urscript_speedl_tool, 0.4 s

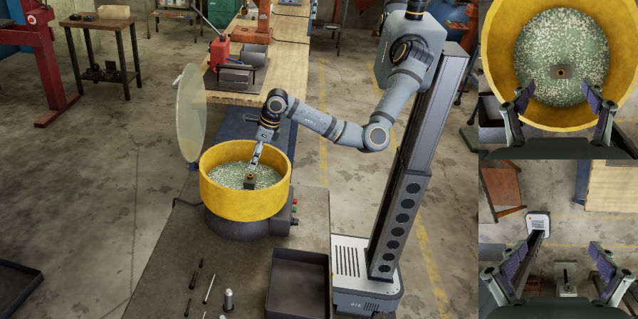R 349 443 1827, 0 100 0, 17 0 99, 106. L 74 739 1090, -25 97 2, 20 3 98, 85. Camera 997, 2 56 83, 100 -3 0

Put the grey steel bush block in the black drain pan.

speedl(in_tool([0.001, 0.000, 0.000, 0.00, 0.00, 0.00]), a=5) # right
rq_move(0) # right
speedl(in_tool([-0.009, 0.007, 0.021, -0.02, -0.05, -0.05]), a=5) # left
rq_move(49) # left
